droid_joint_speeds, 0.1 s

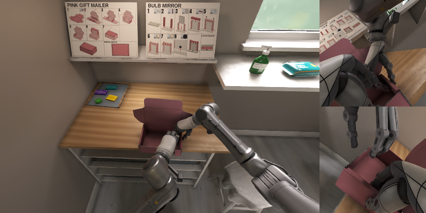R joints 28 25 -31 96 66 -81 -49, 573 -106 811, -1 0 -100, -2 100 0, 6, tips 18 45 134, 25 68 135, 6 67 134, -11 65 131. L joints -2 3 -52 111 -38 -53 40, 490 -49 871, 44 -14 -88, -84 27 -47, 44, tips 14 -21 134, 25 -81 136, 6 -80 135, -11 -81 132. Torso joints 791. Base. Head 2 45. Camera 134 1 1492, 71 3 -70, 4 -100 0

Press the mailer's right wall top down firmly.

[-0.02, 0.00, -0.01, -0.01, -0.01, 0.02, -0.02, 1.00, 0.000, 0.000, 0.000, 0.000, 0.000, 0.000, 0.000, 0.000, 0.000, 0.000, 0.000, 0.000, 0.35, 0.07, -0.35, -0.53, -0.27, -0.02, 0.78, 0.59, 0.000, 0.000, 0.000, 0.000, 0.000, 0.000, 0.000, 0.000, 0.000, 0.000, 0.000, 0.000, 0.014, 0.000, 0.000, 0.00, 0.00, 0.00]
